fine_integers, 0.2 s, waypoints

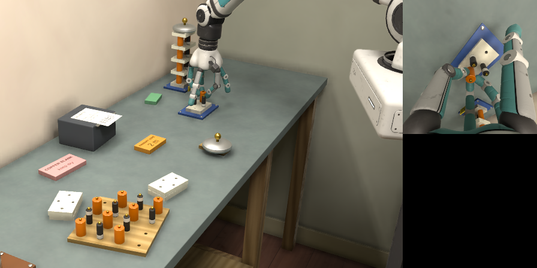R 522 -503 52, 3 0 -100, 81 -59 3, 14, tips 0 -15 146, 97 -32 142, 10 13 146, -8 12 145, -89 -29 146. Camera 437 1116 673, 5 -90 -43, -100 -8 5
52246,-50262,5194,27804,14195,437,1405,0,-1489,14552,9716,-3174,14183,957,1279,14557,-805,1172,14535,-8863,-2862,14563

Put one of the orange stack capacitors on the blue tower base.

52181,-50175,4483,27831,14202,426,0,100,1011,12752,9938,-3189,13970,-343,-821,12957,195,-428,13335,-8936,-2902,14517
